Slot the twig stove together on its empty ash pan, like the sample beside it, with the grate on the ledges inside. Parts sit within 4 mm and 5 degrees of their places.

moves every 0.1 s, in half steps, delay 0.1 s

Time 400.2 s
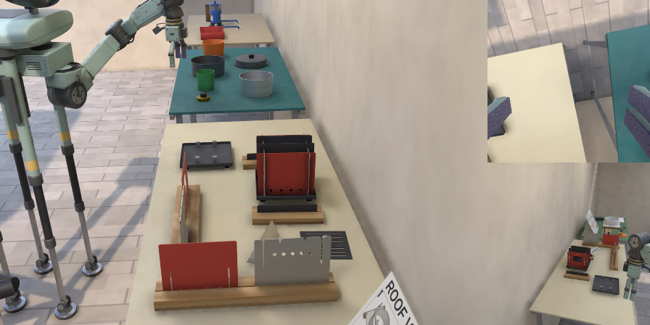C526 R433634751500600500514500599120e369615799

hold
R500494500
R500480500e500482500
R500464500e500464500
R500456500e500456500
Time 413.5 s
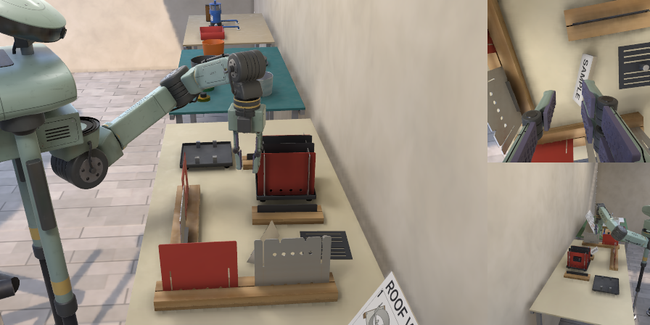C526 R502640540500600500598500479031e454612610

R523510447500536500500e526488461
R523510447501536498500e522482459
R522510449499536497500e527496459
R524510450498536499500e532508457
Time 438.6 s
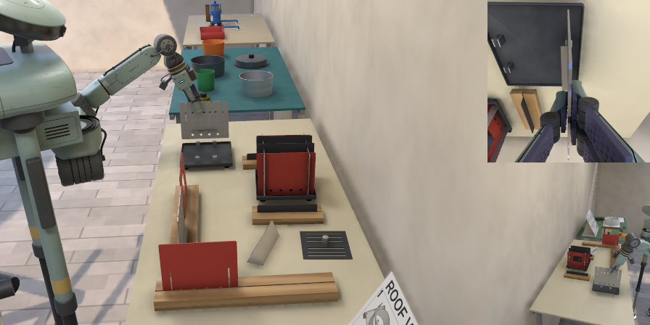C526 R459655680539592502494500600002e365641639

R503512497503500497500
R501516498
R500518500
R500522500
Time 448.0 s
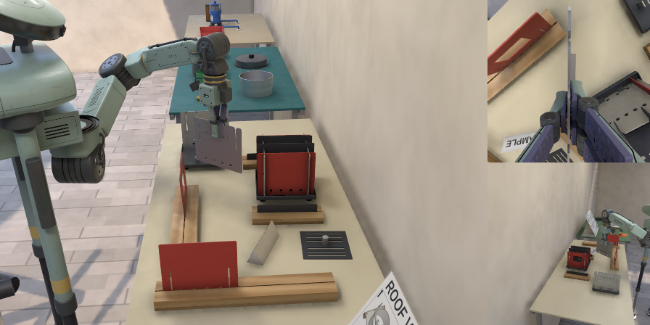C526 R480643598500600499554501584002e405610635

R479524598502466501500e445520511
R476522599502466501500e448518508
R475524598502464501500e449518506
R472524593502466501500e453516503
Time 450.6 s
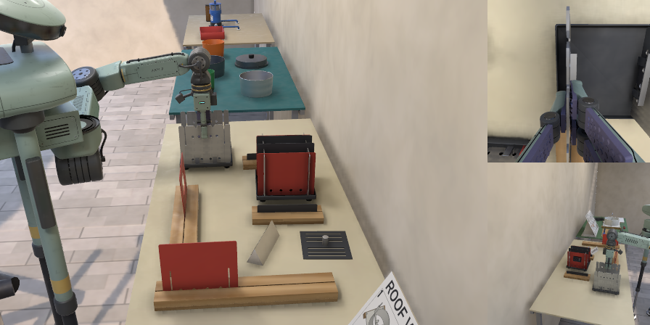C526 R466666648501600499494501600002e377620638

hold
R500500500500500500510
R500500500500500500508
hold
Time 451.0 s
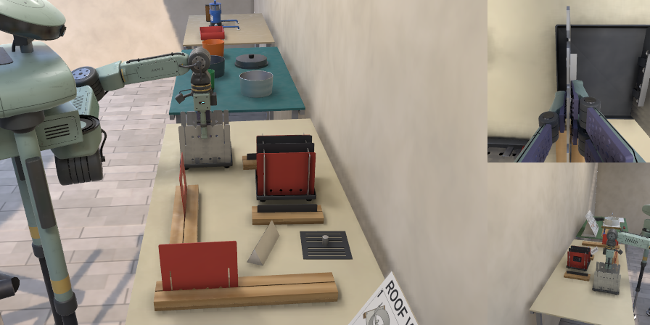C526 R466666648501600499494501600008e377620638

hold
hold
hold
R500484500502500501516
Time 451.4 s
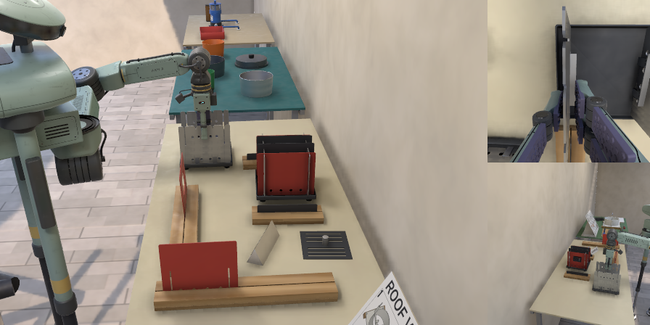C526 R466666648501600499494502600014e377620638

R500462500504500502500
R500432500e511464490
R500412496e513454486
R502416470e511454485
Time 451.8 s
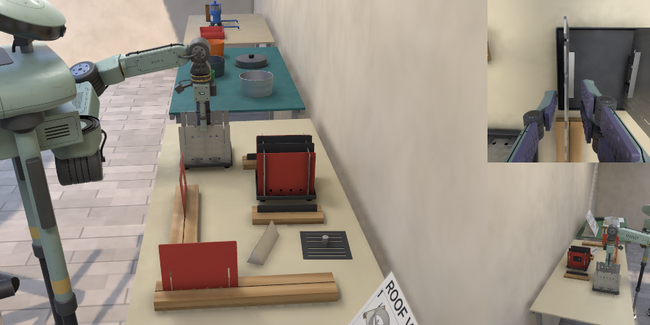C526 R466655648500600500494500600030e378616637

R504432441e508460486
R505458415e506468487
R505482399e505476489
R505494393e507478490
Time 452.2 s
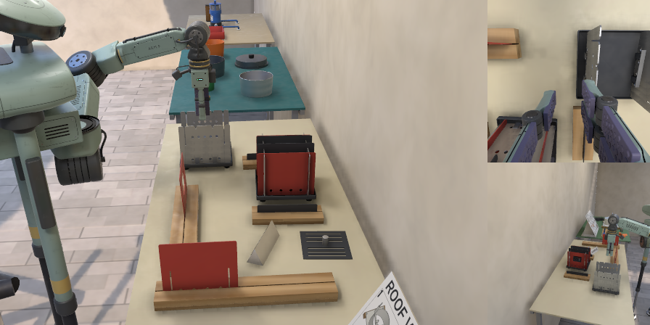C526 R466642633500600501494499600030e379607634

R505498393e512480492
R506500391e517478492
R506502391e530494500
R507504394e542506508
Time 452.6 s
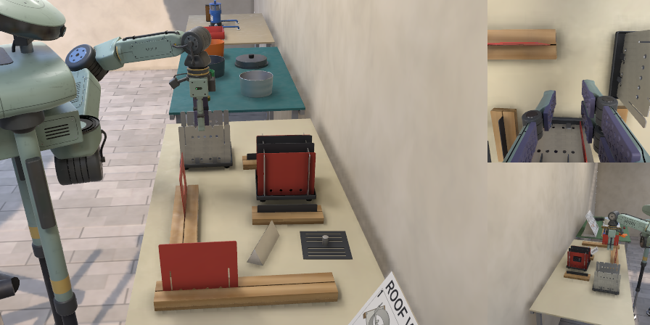C526 R468642610500600501494499600030e382602632

R506504391e549500504
R505506393e561506505
R506508391e569504502
R508508392e581508499
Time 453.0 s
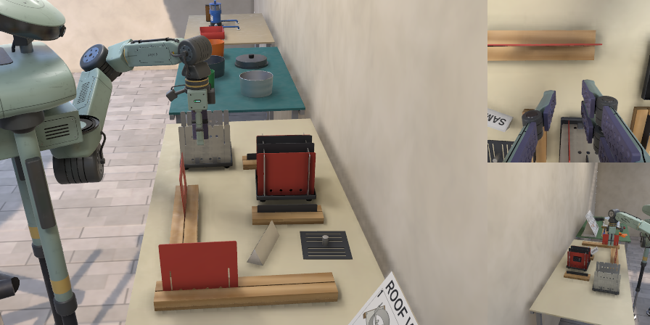C526 R469643586500600501494499600030e393602633

R508506392e583500490
R506508391e592504485
R506508391e603510480
R506510391e609512471
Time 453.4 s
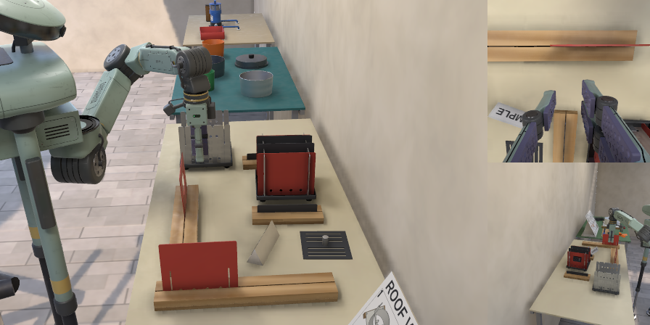C526 R470644562500600501494499600030e411602630

R506508391e611512461
R507508394e600502450
R507508394e598504440
R506508391e594500430
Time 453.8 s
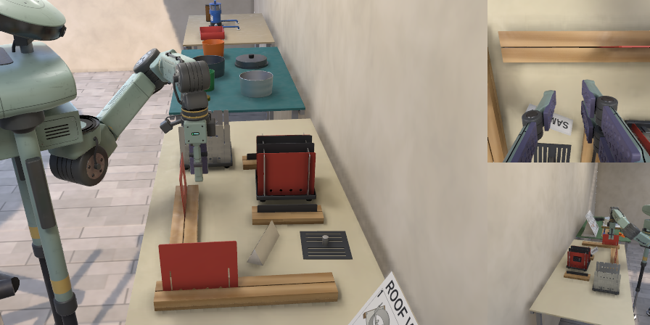C526 R471646539500600501494499600030e434603622

R506508391e595508424
R506508391e587506416
R507510394e582516412
R507508394e569510408
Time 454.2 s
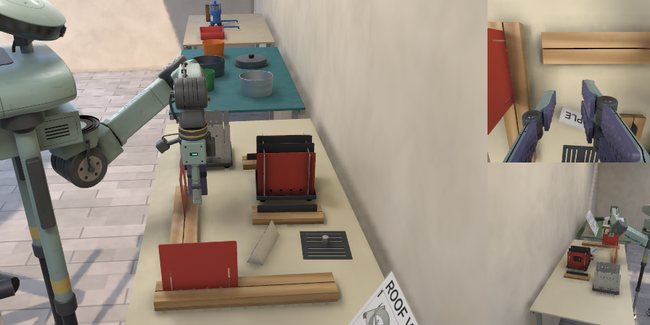C526 R472648515500600501494499600030e455604604

R506508391e555500404
R506508396e553514403
R505508404e546518409
R506506426
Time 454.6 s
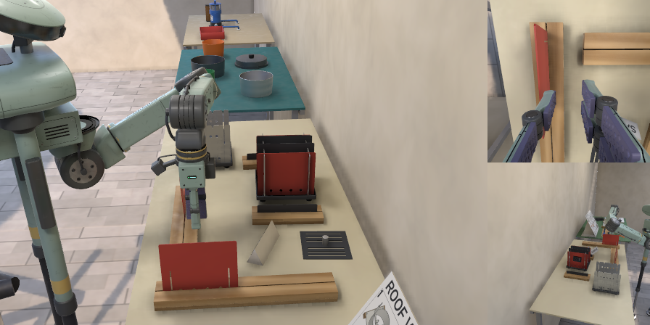C526 R473650491500600501494499600030e469606582

R504502451
R503502479
R502502495
hold
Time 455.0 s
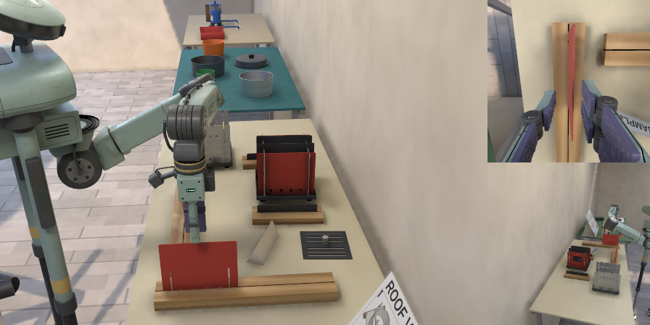C526 R474650482500600501494499600030e473606571

hold
R502514501
R504532502
R504554502
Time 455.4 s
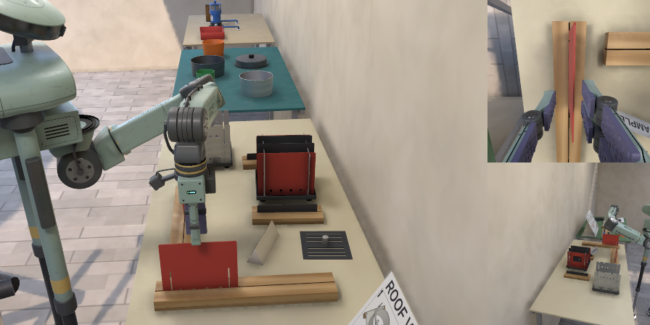C526 R474653482500600500494500600030e473607571

R502568501497500501490
R500562500e507526510
R500542500
R500520500
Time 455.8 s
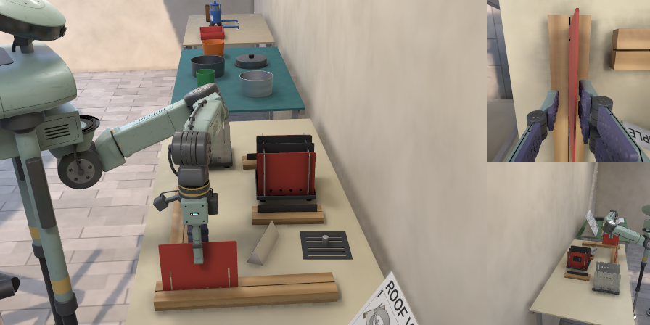C526 R474666482500600499494501600021e475613573

hold
hold
R500500500500500500480
hold
hold
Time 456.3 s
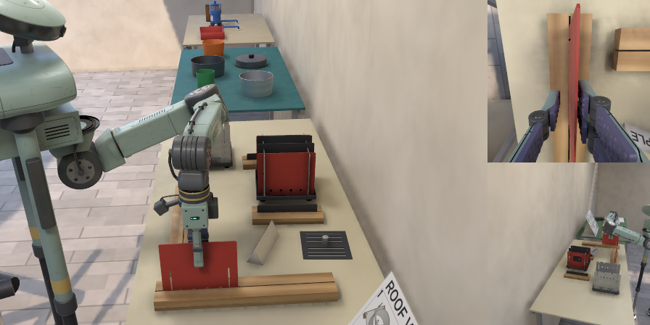C526 R474667482500600499494501600020e475614573

hold
hold
hold
hold
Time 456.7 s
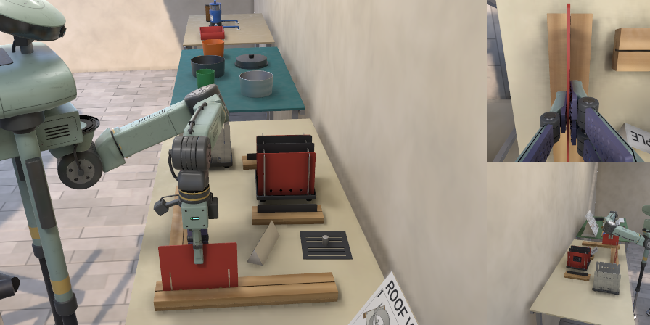C526 R474667482500600499494501600002e475614573

hold
R500484500
R499464502503500499500
R500434504
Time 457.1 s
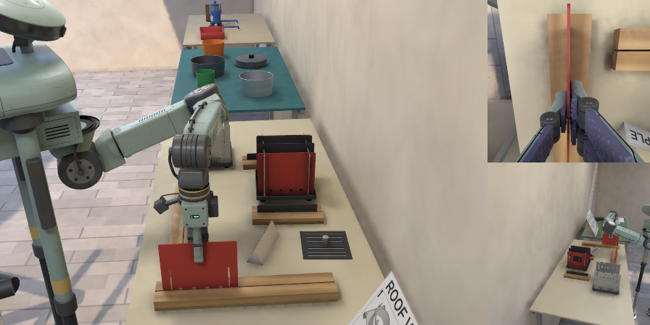C526 R474665483500600499494501600002e475614573

R502410510500504500500
R509412534500510500500e481470524
R514424563500516500500e477478549
R519440582500520500500
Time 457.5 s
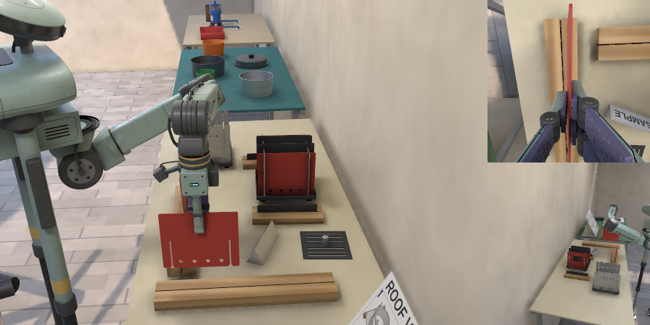C526 R476648488500600500499500600002e472608574

R521454592500522500500
R520466594502524501500
R518472598502524501500e463502574
R518476599502524501500e450492579
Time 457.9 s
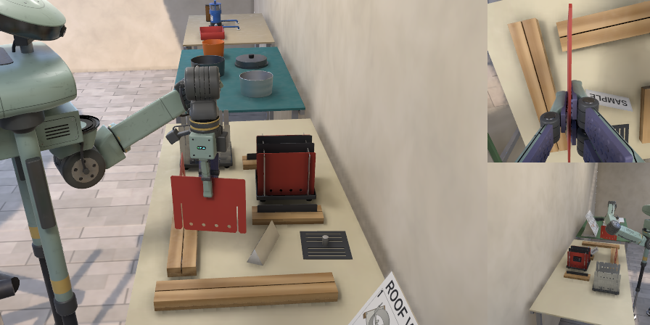C526 R480638508500600500517500599002e467609590

R517478601500524500500e443490575
R516480603501526498500e442496573
R514482602503526499500e441496566
R513484604502526501500e437494560
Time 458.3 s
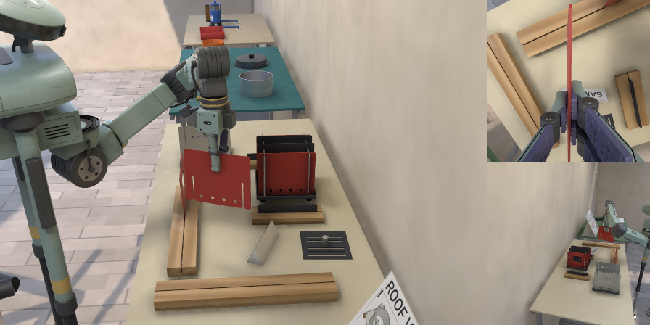C526 R484634531500600499536500593002e456608607

R512486603502524501500e428486556
R512486603500524500500e423484551
R509486604500526500500e430494546
R506490605500526500500e434500541
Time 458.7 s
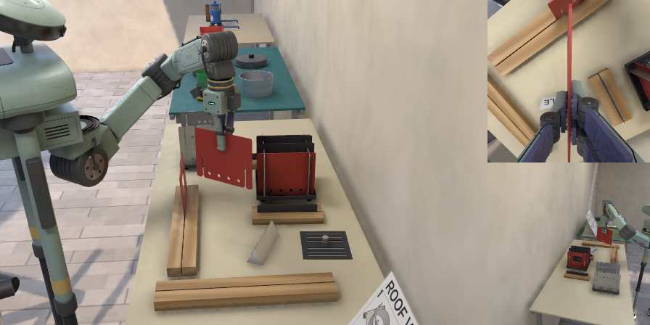C526 R487631554500600499553501585002e440606619

R506492601503526499500e437496534
R504490600503526499500e433490528
R504490606502526501500e439496526
R502492606500526500500e441496520
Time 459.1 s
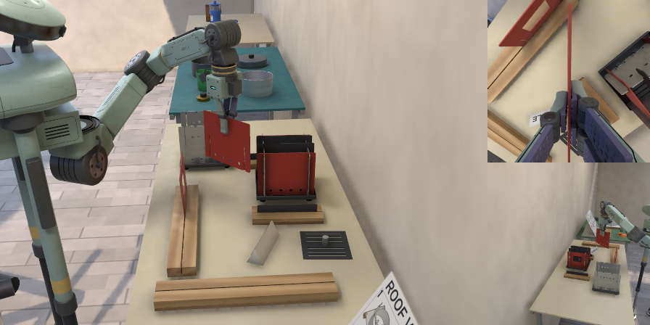C526 R488629577500600500568500573002e426606628

R502492601500526500500e449498517
R499490602503524499500e451492511
R497492606503526499500e460500511
R496492603500526500500e462498507
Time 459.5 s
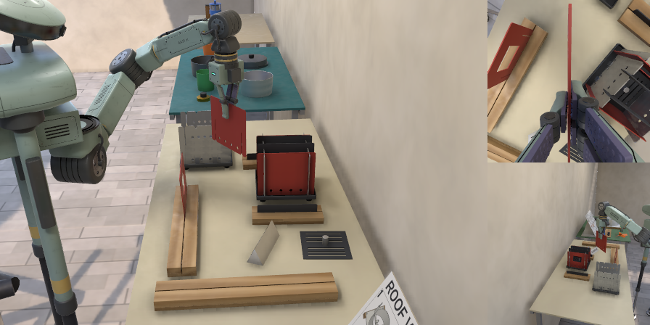C526 R488628600500600500581500558002e414605632

R495492601500526500500e466492503
R494492604503526499500e474498504
R492494603503526499500e482510507
R491494605500526500500e487506505
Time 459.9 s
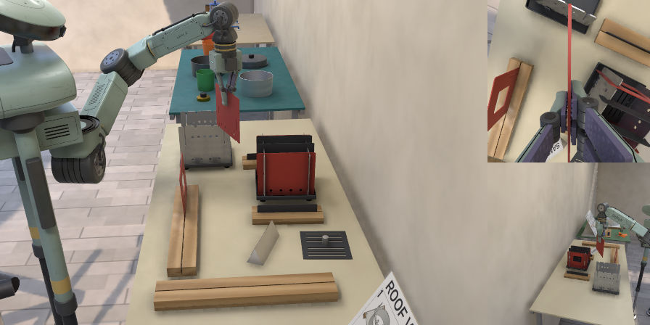C526 R487627623500600500591500541002e407605633

R490494603500526500500e489498500
R488494602503526499500e492494499
R486496601503526499500e496496498
R487498599502524501500e504496495
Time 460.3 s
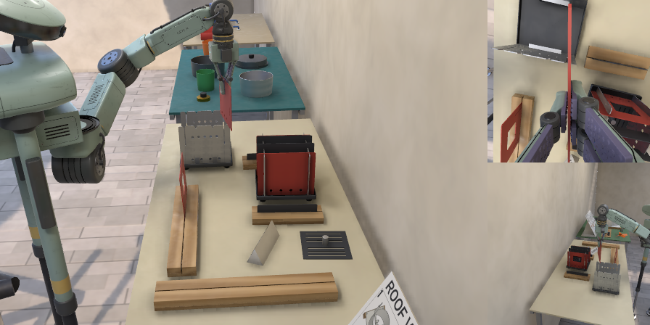C526 R484626646500600500597500522002e405606634

R489500591502522501500e511494494
R490504568503518499500
R494506543501512498500
R498504519
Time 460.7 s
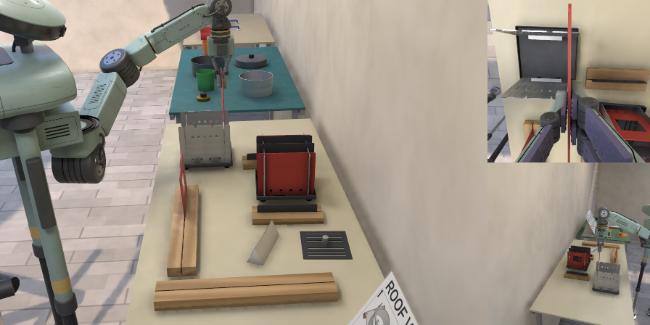C526 R481627664500600500600500508002e406606633

R500500504502502501500
hold
hold
hold
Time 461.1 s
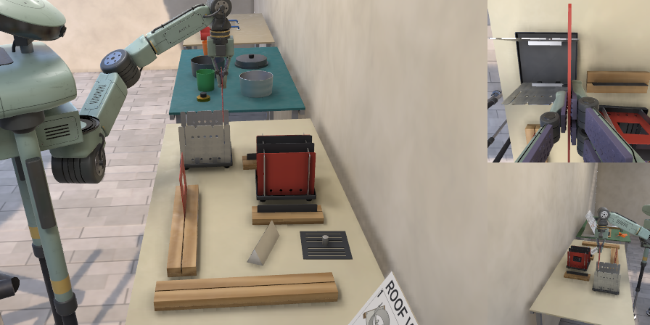C526 R481627665500600500600500506002e407606634

R501506498499500497500
R502512496
R499516497
R498518499
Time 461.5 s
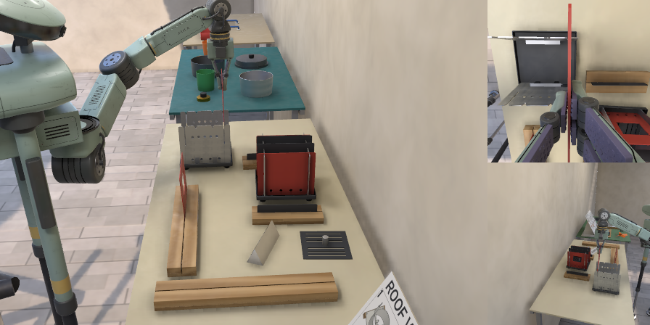C526 R481629665501600500600499506002e405607634

R500528500
R500538500e485516509
R500548500e483522510
R500554500e482528512
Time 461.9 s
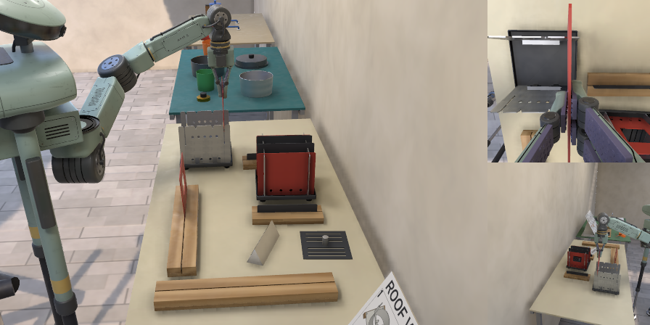C526 R481637665501600500600499506002e403611636

R500552500e484528511
R500544500e488522508
R498536499e489518506
R501534498e488504501
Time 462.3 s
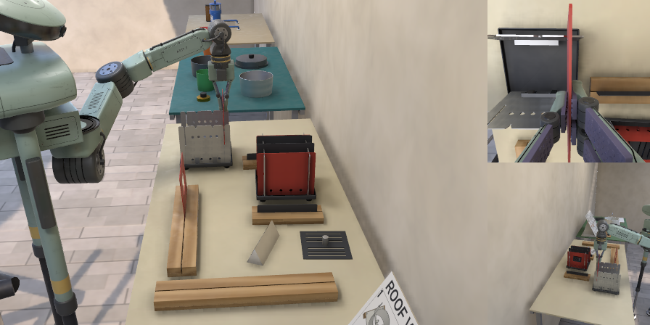C526 R481648665501600500600499506002e400616638

R500544500e485498500
R500552500e483512504
R500554500e488524508
R500548500e490524507
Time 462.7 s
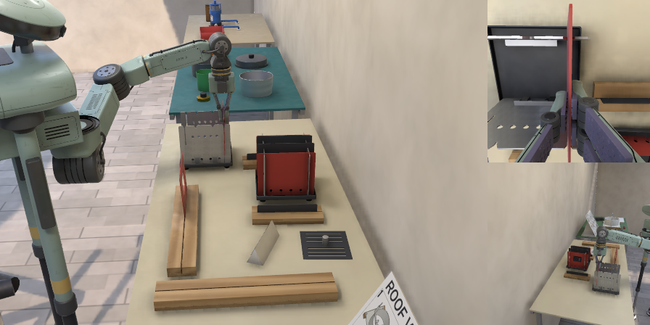C526 R481659665501600500600499506002e397618639

R498532499e494516504
R500516500e497506501
R500504500
hold
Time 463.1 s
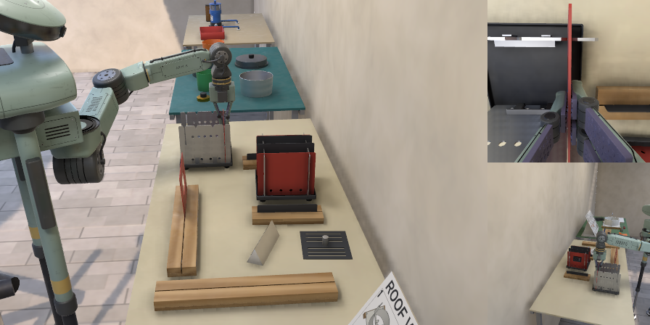C526 R481666665501600500600499506002e395622640

hold
R500502500500500500510
R500502500500500500508
hold
hold
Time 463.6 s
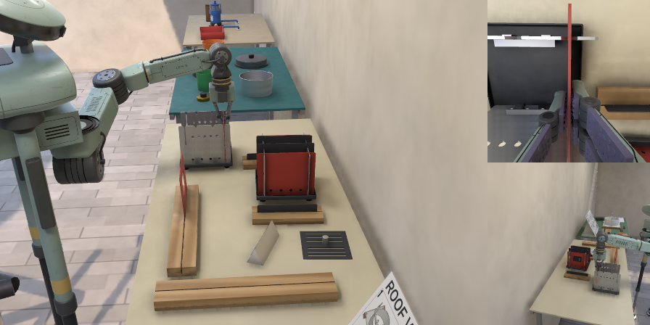C526 R481666665501600500600499506009e395622640

hold
hold
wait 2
R500484500500500500516
R500464500499500502500
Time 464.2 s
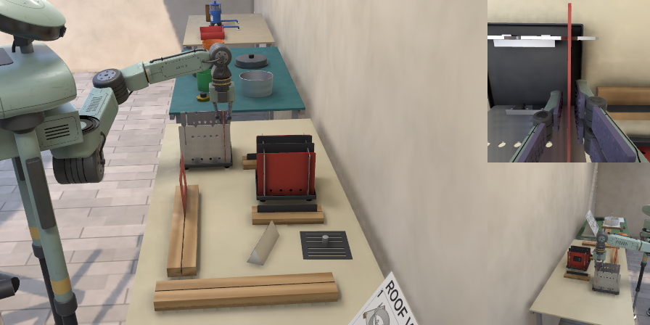C526 R481666665501600500600499506014e395622640

R498436499
R500414496e515456487
R494414478e505452485
R487424455e491458485
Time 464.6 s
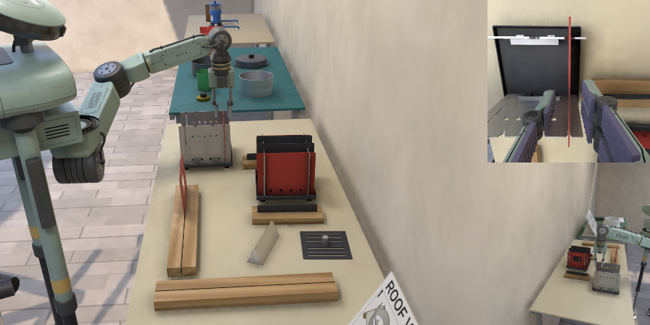C526 R481650664500600500600500506030e398616639

R478454429e471476492
R474478410e459484495
R470496404e456490496
R470504399e459492495
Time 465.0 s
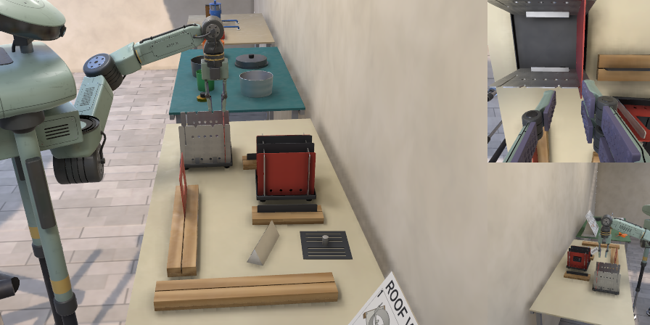C526 R476641648501600500600499506030e392610636

R471510398e463494495
R471512398e469494495
R471514398e476496496
R471516398e480496496
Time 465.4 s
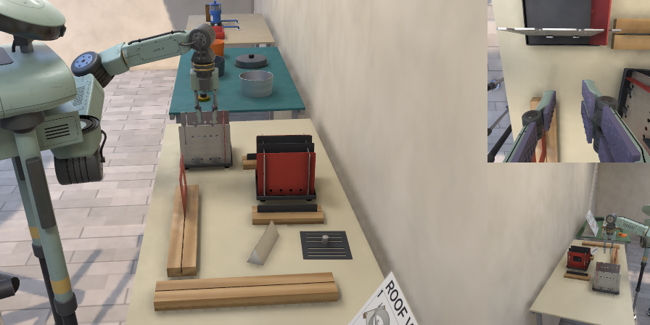C526 R469643626501600501600499506030e384608635

R471516398e485492494
R470514399e490490493
R472514400e494488493
R472516400e501484492
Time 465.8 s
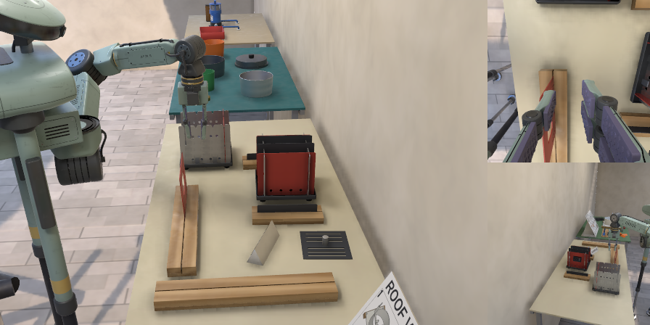C526 R463646603501600501600499506030e380606634

R473516403e516500503
R474514410e530514511
R480512430e528508506
R487508455
